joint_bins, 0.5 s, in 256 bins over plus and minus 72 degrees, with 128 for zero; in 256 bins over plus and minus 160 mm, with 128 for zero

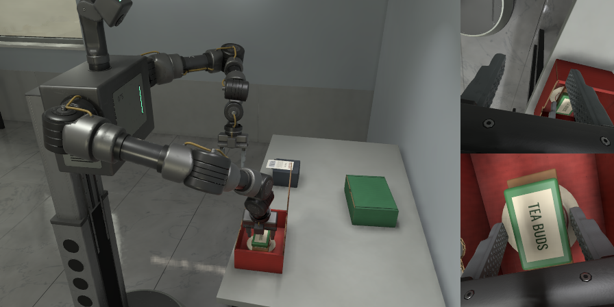R joints 80 6 -121 73 -36 7 -110, 549 -4 54, 0 37 -93, 100 -1 0, 68. L joints 92 45 -107 127 -64 -7 80, 411 226 192, 0 -21 -98, 100 2 0, 67. Torso joints 845. Base. Camera 655 -1097 935, -17 87 -46, 98 18 -2

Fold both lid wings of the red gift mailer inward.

144 147 133 160 120 124 135 158 128 128 128 128 128 128 128 154 128 128 128 128
